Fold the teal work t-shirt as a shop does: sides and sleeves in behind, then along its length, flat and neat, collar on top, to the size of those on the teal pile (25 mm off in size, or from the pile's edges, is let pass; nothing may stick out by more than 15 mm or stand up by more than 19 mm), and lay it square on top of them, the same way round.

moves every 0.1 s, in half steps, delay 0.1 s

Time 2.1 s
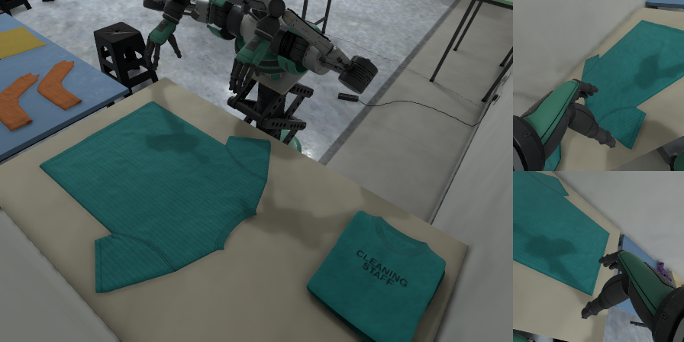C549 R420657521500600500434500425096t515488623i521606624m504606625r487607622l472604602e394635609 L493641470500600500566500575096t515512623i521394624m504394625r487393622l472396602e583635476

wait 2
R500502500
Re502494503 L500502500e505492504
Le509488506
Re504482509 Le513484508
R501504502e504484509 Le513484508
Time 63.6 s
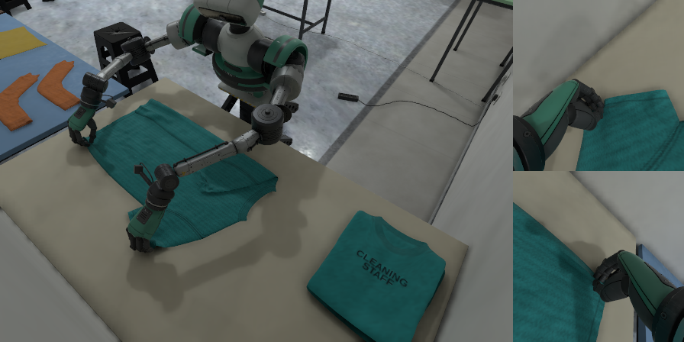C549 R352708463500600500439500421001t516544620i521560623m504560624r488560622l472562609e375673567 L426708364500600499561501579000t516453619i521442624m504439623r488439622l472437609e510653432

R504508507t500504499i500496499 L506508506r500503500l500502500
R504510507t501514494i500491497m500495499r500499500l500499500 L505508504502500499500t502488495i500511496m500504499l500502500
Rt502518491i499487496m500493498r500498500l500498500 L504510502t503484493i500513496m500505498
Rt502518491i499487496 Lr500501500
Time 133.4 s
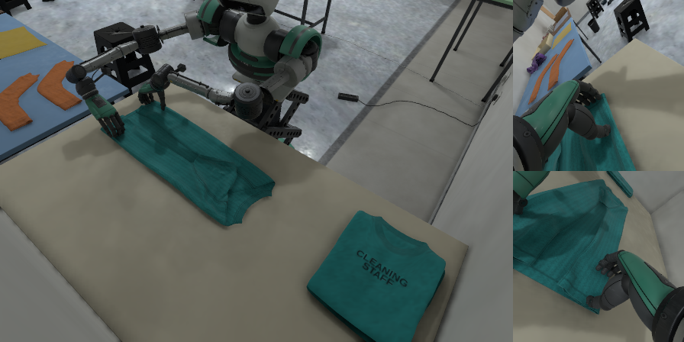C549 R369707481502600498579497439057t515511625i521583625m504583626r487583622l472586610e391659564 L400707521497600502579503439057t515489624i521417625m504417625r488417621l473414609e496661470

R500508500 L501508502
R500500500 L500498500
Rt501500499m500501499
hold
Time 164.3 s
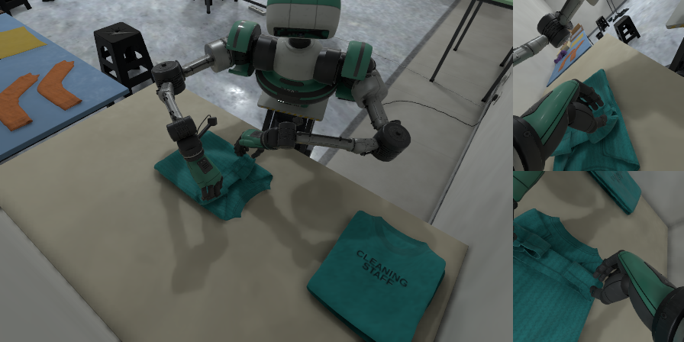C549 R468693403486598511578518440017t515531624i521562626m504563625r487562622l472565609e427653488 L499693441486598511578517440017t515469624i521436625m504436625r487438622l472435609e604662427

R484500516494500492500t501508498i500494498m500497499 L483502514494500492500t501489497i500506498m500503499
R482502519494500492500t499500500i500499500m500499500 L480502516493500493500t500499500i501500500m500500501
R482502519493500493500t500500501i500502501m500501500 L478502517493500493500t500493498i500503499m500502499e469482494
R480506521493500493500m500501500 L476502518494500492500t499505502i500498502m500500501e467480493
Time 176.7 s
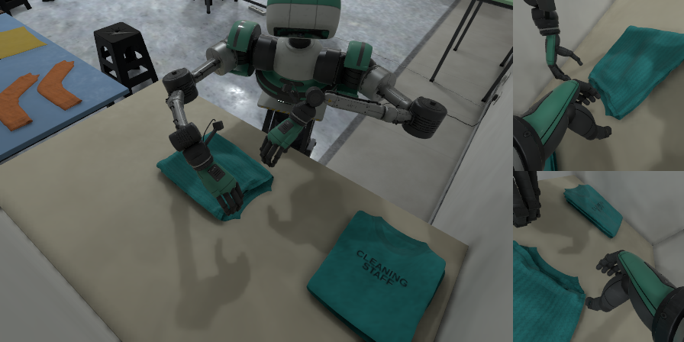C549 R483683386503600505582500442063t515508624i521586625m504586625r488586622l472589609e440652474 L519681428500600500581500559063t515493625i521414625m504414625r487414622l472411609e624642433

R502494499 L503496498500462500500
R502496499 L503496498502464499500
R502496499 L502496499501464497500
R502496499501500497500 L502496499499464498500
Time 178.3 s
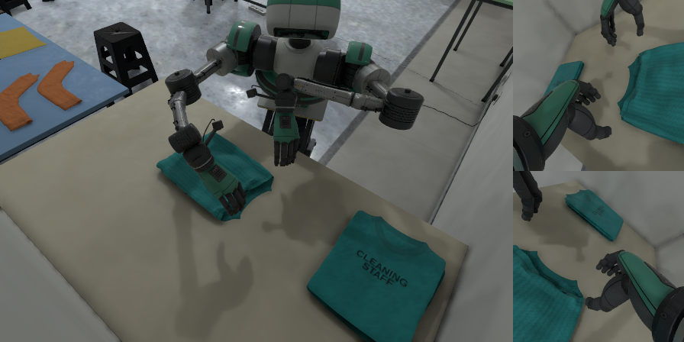C549 R485682385505600507583499444063t515508624i521586625m504586625r488586622l472589609e442651472 L521679427500600500492500600063t515493625i521414625m504414625r487414622l472411609e601630427

R503500501 L500502500499474503500e477466508
R503502501 L500504500500474500500e476470507
R501500502 L500502500500476500500e478468510
R501502502 L500504500499476503500e479468512
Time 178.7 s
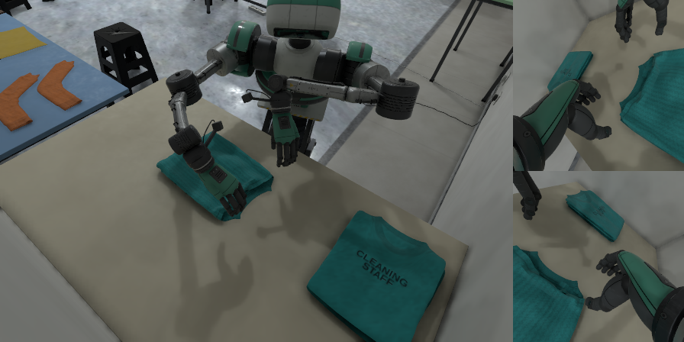C549 R485682385506600508584499445063t515508624i521586625m504586625r488586622l472589609e443651472 L520680427499600500472500596063t515493625i521414625m504414625r487414622l472411609e596623428

L498506501499476503500e477468513
R503502501 L499504498499476503500e480468513
R503500501 L499504498498478504500e481468515
R503500501 L500504500497480502500e481470515
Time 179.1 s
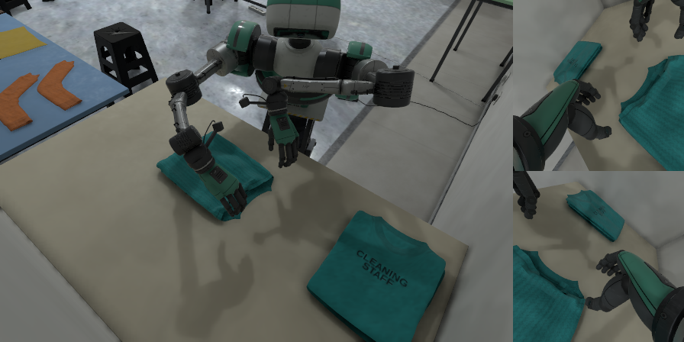C549 R486683385506600508584499445063t515508624i521586625m504586625r488586622l472589609e443652472 L520681427496600499455500589063t515493625i521414625m504414625r487414622l472411609e591616431

R503502501502498499500 L501506502498480501500e480476513
R503502501 L500506500499480503500
R503502501 L499504498499480503500
R501504502 L500506500498482501500e483494504
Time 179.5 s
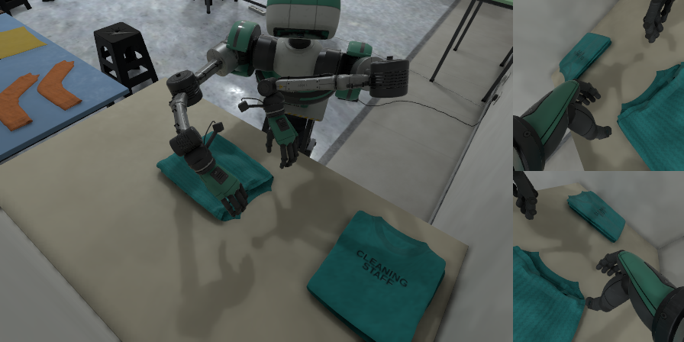C549 R486683385506599508584499446063t515508624i521586625m504586625r488586622l472589609e444652471 L520683427495600497442500581063t515493625i521414625m504414625r487414622l472411609e588611433

R501504502 L498506501497482502500
L498504501497482502500e485484510
R501502502 L500506500498486501500
R500500500
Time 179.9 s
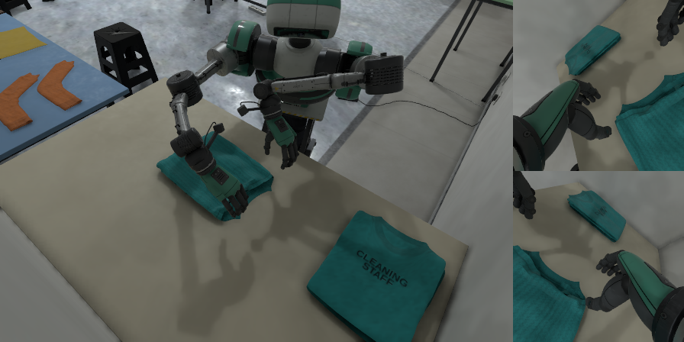C549 R487684386506599509584499446063t515508624i521586625m504586625r488586622l472589609e444652471 L520684427494600494432500573063t515493625i521414625m504414625r487414622l472411609e584609435

hold
hold
hold
hold
R498506504501502502500l500499500 L496508501501498502500l500499500
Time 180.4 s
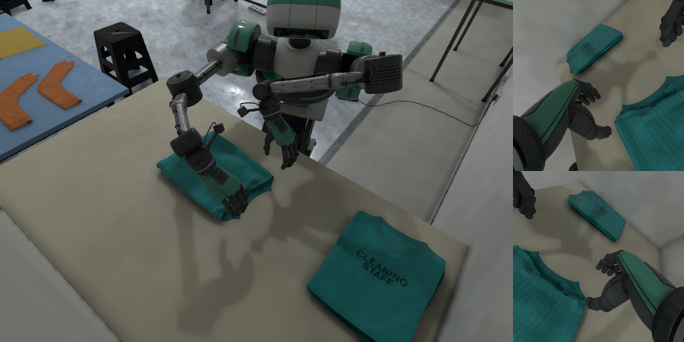C549 R487684385506599508584499446063t515508624i521586625m504586625r488586622l472589609e443652471 L520684426494600494431500572063t515493625i521414625m504414625r487414622l472411609e583609435

R496514508502504503500 L491516501502496503500t500499500l500501500
R492520510503506505500 L488520501503494505500l500501500
R492522510503506505500 L488522501503494505500e489508498
R491526511503506505500e486502512 L487524502503494505500l500500499
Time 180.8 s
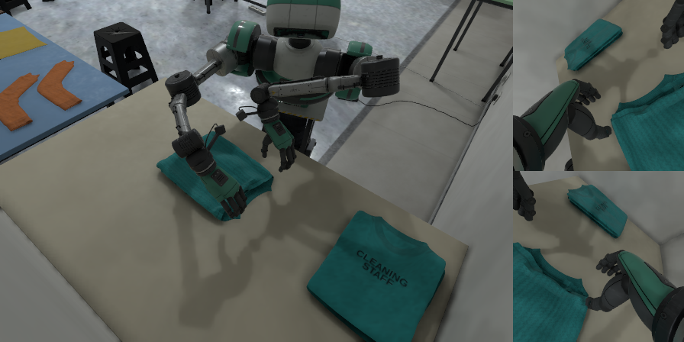C549 R485687387504599510582502443063t515508624i521586625m504586625r488586622l472588609e442653473 L518688426491600495428497569063t515492625i521414625m504414625r487414622l473415610e582611434

R491528511503506505500 L486524500503494505500l500500499
R492524510503506505500 L488526501503496505500
R494528509505506504500 L491528501503496505500l499494498
R494526506 L490526499501496504500
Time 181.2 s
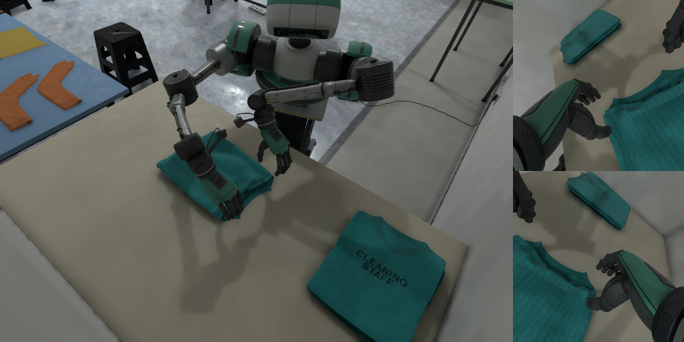C549 R484693389501599513579507440063t515508624i521586625m504586625r488586622l472588609e440654475 L515693427488599497426493567062t515492625i521414625m504414625r487414622l474419611e579613433

R496526505501502502500 L491526501499496503500
R496524505501502502500 L494524502501498502500
R498522504501502502500 L498522501l499500500
R499518503 L500518500
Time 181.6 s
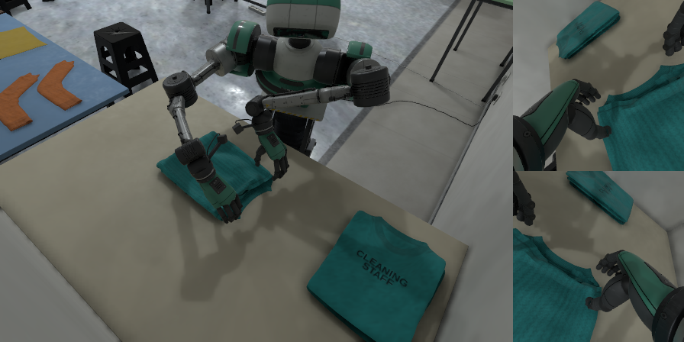C549 R482699390500599514578509438063t515508624i521586625m504586625r488586622l472588609e439657476 L513699426486599498424491565062t515492625i521414625m504414625r487414622l474415610e577617432

R500516500 L500516500
R500514500 L500512500l499495498
R500510500 L501510502
R500504500 L501506502
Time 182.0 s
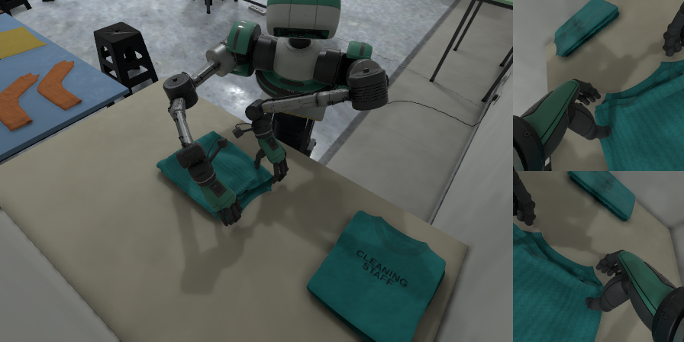C549 R483703390500599514578509438063t515508624i521586625m504586625r488586622l472588609e439659476 L513702426486599498424491565062t515492625i521414625m504414625r487414622l473417611e576619431

hold
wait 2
R501502502 L500502500
R501506502 L500506500
R500510500 L500508500
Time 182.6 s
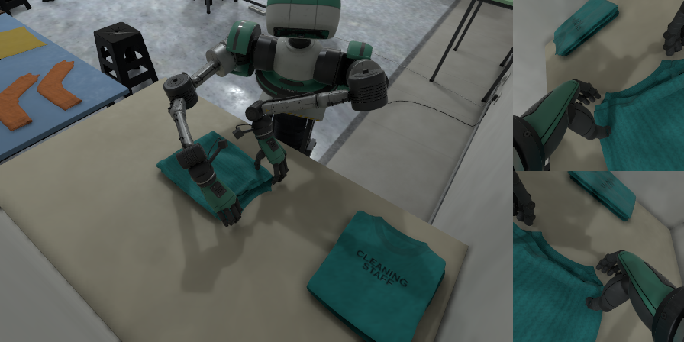C549 R483703390500599514578509438063t515508624i521586625m504586625r488586622l472588609e439659476 L513703426486599498424491565062t515492625i521414625m504414625r487414622l473416611e576619431

R500510500 L500508500
R500510500 L500510500
R500510500 L500510500
R500512500 L500510500
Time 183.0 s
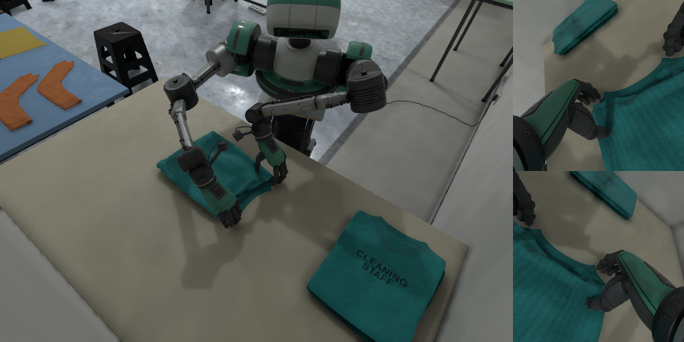C549 R482706390500599514578509438063t515508624i521586625m504586625r488586622l472588609e439660476 L513706426486599498424491565062t515492625i521414625m504414625r487414622l473416611e575620431

R501510502498500501500 L500510500
R501510502t500501500 L500510500
R500498500 L500496500
R498498501502500499500m500500501
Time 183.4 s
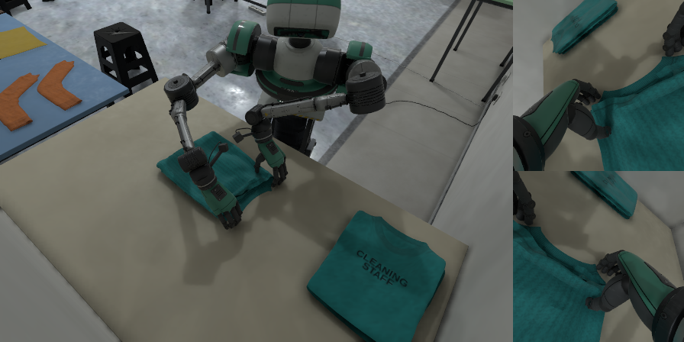C549 R483707390499599513578509438063t515507624i521586625m504586625r488586622l472588609e439661477 L513707426486599498424491565063t514492625i521414625m504414625r487414622l473416611e575621431

Lt501500500
hold
Rt500501501
R500500500 Lt501500499
R500502500 L500502500
R500504500499500498500 L498504501499500498500
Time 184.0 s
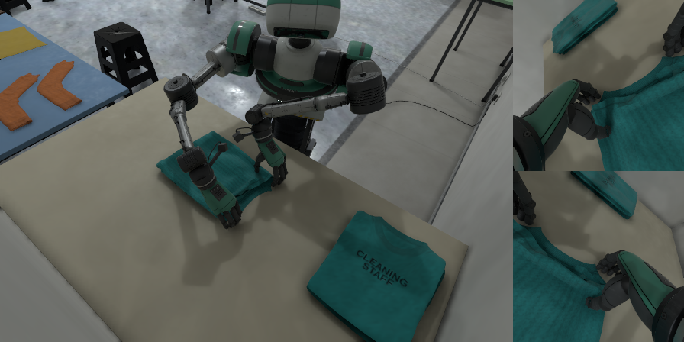C549 R483707390500599514578509438063t515508625i521586625m504586626r488586622l472588609e439661477 L513706426486599498424491565063t515492624i521414625m504414625r487414622l473416611e575621431

R499506503 L498504501498500497500
R499506503498502497500i500498500m500499500r500496500l500496500 L498506501498500497500
Rt500506500i500496500m500498500r500494500l500494500 L500506500498498497500t500500501
R500508500498500497500t501511499i500494500m500496499 L500504500498500497500
